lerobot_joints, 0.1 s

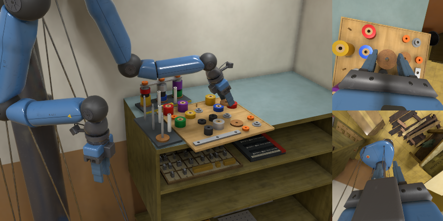R joints 9 -31 135 0 -104 0, 239 -239 124, 0 0 -100, -15 -99 0, 30. L joints 19 13 83 -9 -68 -162, 579 423 94, 39 28 -88, 59 -80 0, 55. Torso joints 834. Base. Camera 623 -1094 808, -19 87 -46, 98 20 -1
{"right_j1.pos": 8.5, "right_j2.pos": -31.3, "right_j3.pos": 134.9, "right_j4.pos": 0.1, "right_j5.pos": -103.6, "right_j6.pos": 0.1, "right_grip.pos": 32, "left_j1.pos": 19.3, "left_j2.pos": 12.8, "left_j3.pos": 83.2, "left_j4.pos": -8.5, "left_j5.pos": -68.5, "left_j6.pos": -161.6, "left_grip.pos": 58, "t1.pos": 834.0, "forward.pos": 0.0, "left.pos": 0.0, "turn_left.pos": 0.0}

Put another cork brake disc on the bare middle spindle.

{"right_j1.pos": 8.6, "right_j2.pos": -31.3, "right_j3.pos": 134.9, "right_j4.pos": 0.1, "right_j5.pos": -103.6, "right_j6.pos": 0.1, "right_grip.pos": 32, "left_j1.pos": 17.3, "left_j2.pos": 6.0, "left_j3.pos": 96.8, "left_j4.pos": -10.1, "left_j5.pos": -75.7, "left_j6.pos": -158.7, "left_grip.pos": 50, "t1.pos": 834.0, "forward.pos": -0.1, "left.pos": -0.1, "turn_left.pos": 0.0}
